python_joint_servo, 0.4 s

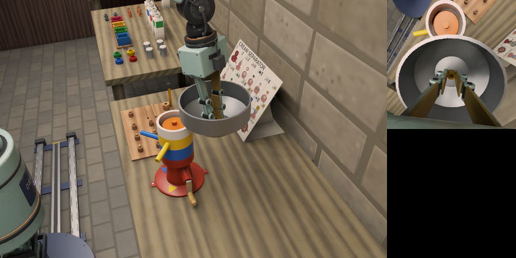R joints 9 30 108 -12 35 -122, 770 -154 323, 10 -14 -98, 83 55 1, 25. Torso joints 161. Camera 487 -977 974, 20 76 -62, 96 -28 -4
arm.servo_j([0.149, 0.529, 1.886, -0.217, 0.613, -2.134])
arm.gripper.move(0.025)
torso.move(0.161)

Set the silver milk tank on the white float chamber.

arm.servo_j([0.065, 0.429, 2.050, -0.227, 0.583, -2.035])
arm.gripper.move(0.013)
